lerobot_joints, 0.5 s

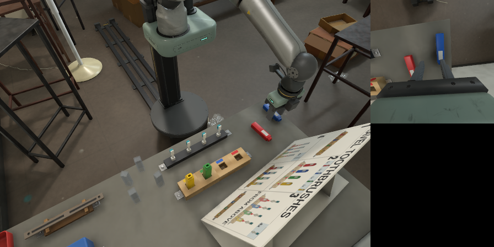R joints -2 59 5 60 -4 68 10, 690 61 47, -12 0 -99, 4 100 0, 41. Torso joints 498. Camera 1018 -453 688, -56 27 -78, 50 87 -6
{"j1.pos": -2.4, "j2.pos": 59.3, "j3.pos": 5.4, "j4.pos": 59.9, "j5.pos": -4.0, "j6.pos": 67.7, "j7.pos": 9.8, "grip.pos": 37, "t1.pos": 498.0}

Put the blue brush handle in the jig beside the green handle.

{"j1.pos": -4.4, "j2.pos": 63.7, "j3.pos": 5.8, "j4.pos": 52.5, "j5.pos": -3.2, "j6.pos": 75.6, "j7.pos": 11.3, "grip.pos": 37, "t1.pos": 498.0}
